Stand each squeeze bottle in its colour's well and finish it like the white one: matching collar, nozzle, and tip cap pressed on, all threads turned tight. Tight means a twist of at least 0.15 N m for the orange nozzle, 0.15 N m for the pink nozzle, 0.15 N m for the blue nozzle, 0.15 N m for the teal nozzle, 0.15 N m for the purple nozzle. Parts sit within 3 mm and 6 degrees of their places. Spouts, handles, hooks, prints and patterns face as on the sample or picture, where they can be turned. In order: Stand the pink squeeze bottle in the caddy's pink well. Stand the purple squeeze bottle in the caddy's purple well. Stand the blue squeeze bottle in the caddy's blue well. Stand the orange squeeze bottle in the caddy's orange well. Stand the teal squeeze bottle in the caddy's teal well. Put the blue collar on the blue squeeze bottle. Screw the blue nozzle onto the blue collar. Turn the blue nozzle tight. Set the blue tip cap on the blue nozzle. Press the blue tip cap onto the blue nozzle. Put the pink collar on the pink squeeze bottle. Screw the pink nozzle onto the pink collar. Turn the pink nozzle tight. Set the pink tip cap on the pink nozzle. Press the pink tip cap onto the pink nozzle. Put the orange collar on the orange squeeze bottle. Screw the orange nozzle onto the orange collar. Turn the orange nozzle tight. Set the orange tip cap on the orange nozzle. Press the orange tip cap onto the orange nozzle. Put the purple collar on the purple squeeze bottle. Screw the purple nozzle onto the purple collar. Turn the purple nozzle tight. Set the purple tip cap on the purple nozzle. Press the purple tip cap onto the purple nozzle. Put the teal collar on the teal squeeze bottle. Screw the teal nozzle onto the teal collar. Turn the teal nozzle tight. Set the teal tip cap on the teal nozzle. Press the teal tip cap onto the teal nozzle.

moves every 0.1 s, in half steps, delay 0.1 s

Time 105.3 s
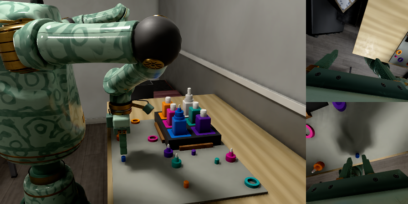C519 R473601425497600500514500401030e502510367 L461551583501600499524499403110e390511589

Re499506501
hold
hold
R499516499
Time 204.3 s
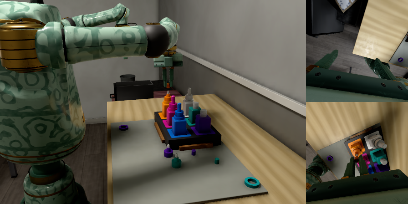C519 R513570497499600501600501500013e500515425 L461551583501600499524499403110e390511589

R499518499
R500514500
R500516500
R500518500
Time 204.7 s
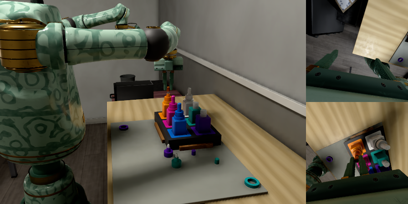C519 R513573497497600501600503500013e500517425 L461551583501600499524499403110e390511589

R499512499
hold
hold
hold
R500500500500500500510
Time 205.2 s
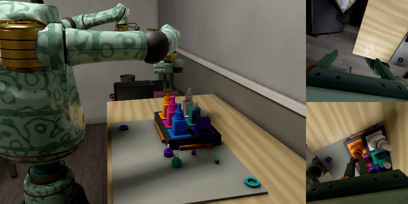C519 R513575497498600501600502500013e500519425 L461551583501600500524499403110e390511589

R500500500500500500507
hold
hold
R499492499
R499476499
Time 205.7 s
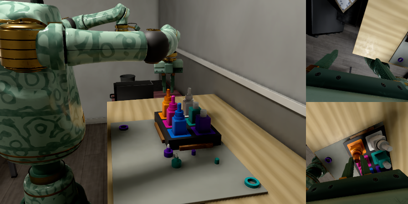C519 R513576497498600501600502500020e500519425 L461551583501600499524499403110e390511589

R499474499
R499484499
hold
hold
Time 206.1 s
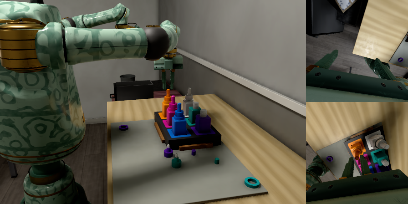C519 R513572497498600501600502500020e500516425 L461551583501600499524499403110e390511589

R499498499500500500487
hold
hold
hold
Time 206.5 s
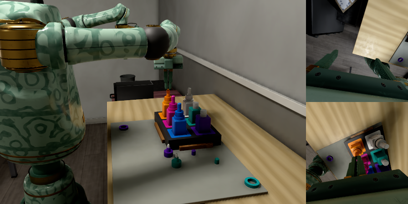C519 R513571497498600501600502500004e500516425 L461551583501600499524499403110e390511589

R500502500
R500510500
R500518500
R499522499
R499528499
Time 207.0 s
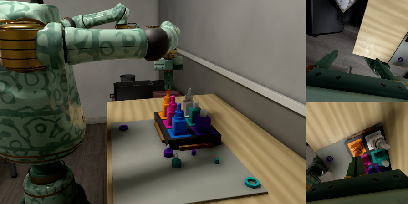C519 R513573497498600501600502500004e500517425 L461551583501600500524499403110e390511589

R500528500
R500524500
R500510500
R499494499499500501517
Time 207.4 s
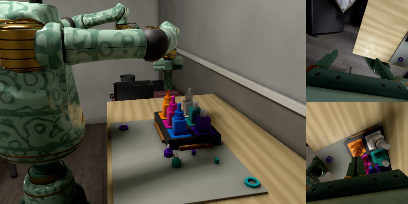C519 R513573497498600501600502500004e500517425 L461551582501600500524499403110e390511589

R499492499
hold
R499496499
R500500500
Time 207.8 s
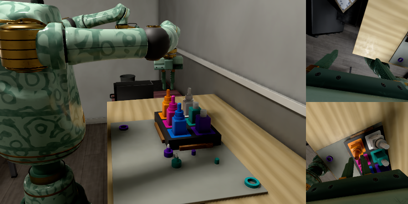C519 R513572497498600501600502500021e500517425 L461551583501600499524499403110e390511589

R500512500
R500522500
R500516500
R499508499
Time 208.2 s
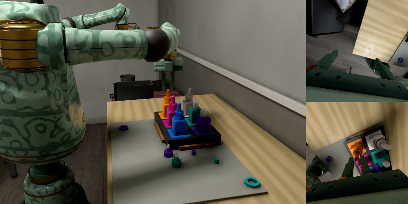C519 R513574497498600501600502500021e500518425 L461551583501600499524499403110e390511589

R499502499
hold
R500498500500500500479
hold
hold
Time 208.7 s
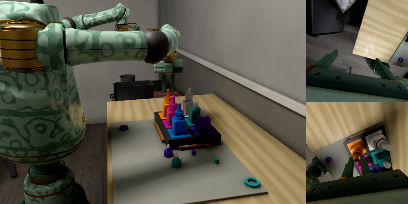C519 R513575497498600501600502500021e500519425 L461551583501600499524499403110e390511589

hold
hold
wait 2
R499492499
R499484499
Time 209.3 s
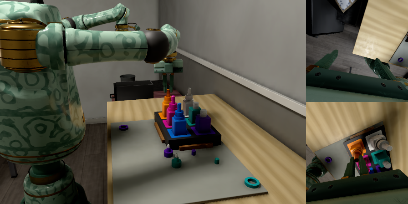C519 R513575497498600501600502500013e500519425 L461551583501600499524499403110e390511589

R499486499
R499492499
R500496500
R500496500
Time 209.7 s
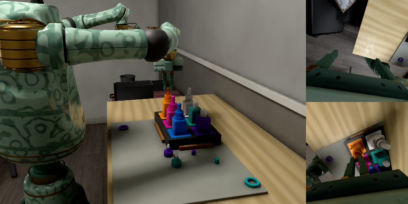C519 R513573497498600501600502500013e500517425 L461551583501600499524499403110e390511589

hold
R499498499
R499506499
R500514500
